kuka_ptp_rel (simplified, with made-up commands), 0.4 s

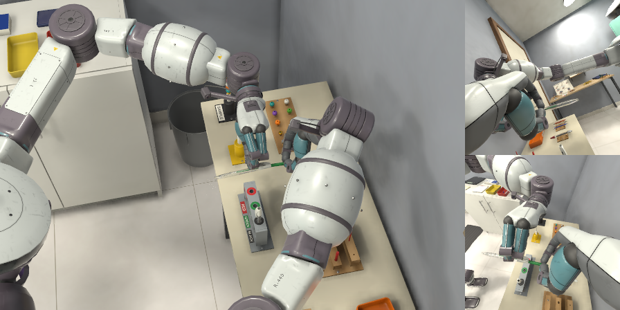R joints 137 18 -83 66 121 -89 -12, 782 65 1054, -43 -12 -89, 26 93 -25, 0, tips 24 47 134, 27 68 136, 9 56 79. L joints 142 53 -107 95 5 58 94, 705 79 1056, -18 -71 -68, 1 69 -72, 0, tips 24 -47 133, 28 -65 135, 8 -54 86. Torso joints 274. Base. Camera 416 -693 2241, 17 56 -81, 94 -34 -3

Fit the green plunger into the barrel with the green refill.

R: PTP_REL {A1 -0.38, A2 0.51, A3 -0.30, A4 1.44, A5 0.04, A6 0.77, A7 0.61}
L: PTP_REL {A1 -0.56, A2 -0.11, A3 -0.11, A4 -0.21, A5 0.04, A6 0.08, A7 -0.41}
L: GRIP(0.1)
SET_torso({t1 4.3})
